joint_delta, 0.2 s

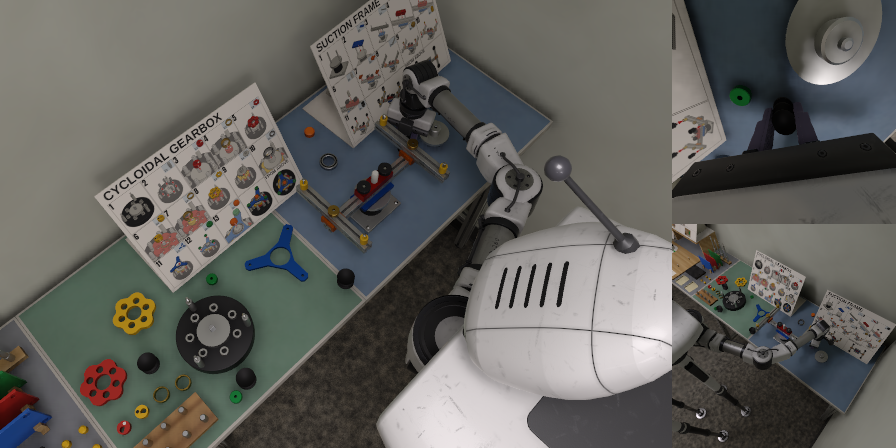R joints 78 88 -96 65 -84 88 -125, 679 -436 33, -5 11 -99, -93 -36 0, 27. Torso joints 681. Base. Camera 215 292 1227, 31 -33 -89, -70 -71 1

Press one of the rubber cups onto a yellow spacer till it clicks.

R500500500500500500500473
